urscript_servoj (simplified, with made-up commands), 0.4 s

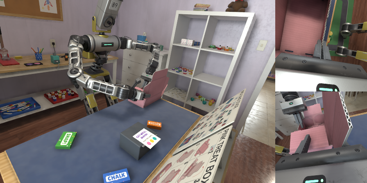R joints 56 30 -60 62 -48 64 -88, 541 -49 103, 0 95 -30, 100 0 1, 68. L joints 87 47 -107 104 -76 48 -41, 426 98 57, 0 -50 -87, -100 -1 0, 3. Torso joints 341. Base. Camera 1021 -754 494, -55 73 -41, 76 64 11
right: servoj([0.9688, 0.5190, -1.0550, 1.0765, -0.8323, 1.1161, -1.5343])
right: rq_move(97)
left: servoj([1.5225, 0.8144, -1.8667, 1.8161, -1.3310, 0.8345, -0.7187])
left: rq_move(249)
set_torso([0.341])
set_base([0.000, 0.000, 0.0000])

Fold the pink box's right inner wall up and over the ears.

right: servoj([0.9390, 0.5162, -1.0538, 1.0484, -0.8433, 1.1359, -1.5697])
right: rq_move(83)
left: servoj([1.5163, 0.8078, -1.8661, 1.8089, -1.3318, 0.8265, -0.7250])
left: rq_move(255)
set_base([0.000, 0.000, 0.0001])
